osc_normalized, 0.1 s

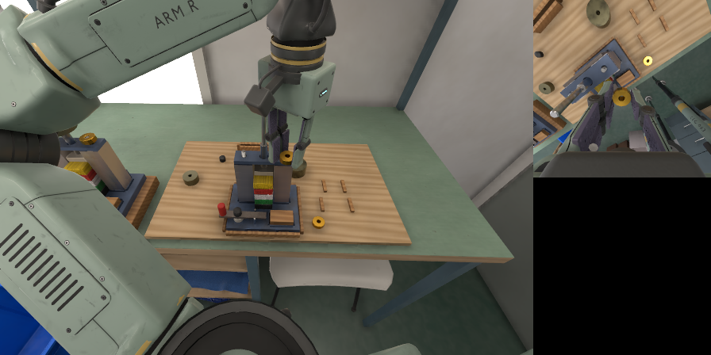R 497 -145 207, 1 -1 -100, -83 -56 0, 26. Base. Head -17 47. Camera 232 -24 453, 65 -20 -73, -30 -95 0

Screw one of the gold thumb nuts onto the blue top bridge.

[0.043, 0.086, -0.003, -0.008, -0.006, 0.046, 1.00, 0.000, 0.000, 0.000, 0.000, 0.000]
